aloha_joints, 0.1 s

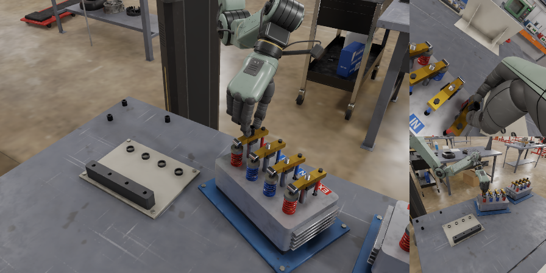R joints 15 27 95 -31 -96 46, 655 -250 199, 2 -2 -100, 33 -94 3, 10, tips 20 35 149, 21 74 150, 8 54 85, -14 50 75. Torso joints 758. Base. Camera 1205 -687 703, -69 39 -61, 50 87 -1
[0.258, 0.472, 1.653, -0.541, -1.677, 0.799, 0.09, 0.020, 0.035, 0.149, 0.021, 0.074, 0.150, 0.008, 0.054, 0.085, -0.014, 0.050, 0.075, 0.758, 0.000, 0.000, 0.000]

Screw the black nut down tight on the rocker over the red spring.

[0.258, 0.472, 1.652, -0.541, -1.677, 0.799, 0.04, 0.006, 0.040, 0.149, 0.034, 0.069, 0.150, 0.008, 0.054, 0.085, -0.014, 0.050, 0.074, 0.758, 0.000, 0.000, 0.000]
